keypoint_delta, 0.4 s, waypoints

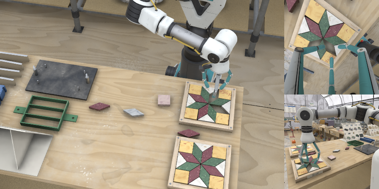R 307 1379 1091, 0 100 0, 17 0 99, 53, tips 0 -34 199, 28 16 199, -28 16 200. Base. Camera 1446, 0 79 61, 100 1 0

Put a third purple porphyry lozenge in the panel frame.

R336498484505500495496499505t500499500i502501500m499501500 B500500500
